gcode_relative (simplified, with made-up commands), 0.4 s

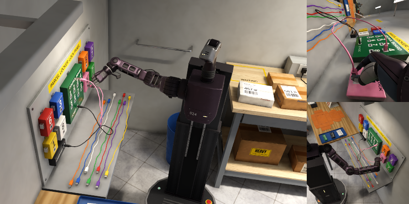R -79 -689 1031, 22 -65 -73, 97 6 24, 4, tips 14 27 104, 13 50 105, 6 38 53, -9 36 47, -18 35 43. Base. Camera 1429 54 2152, -79 -18 -59, -28 96 8

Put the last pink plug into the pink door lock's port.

G91 G1 X0.7 Y-2.3 Z0.8 A-0.7 B8.1 C4.9 S0.0
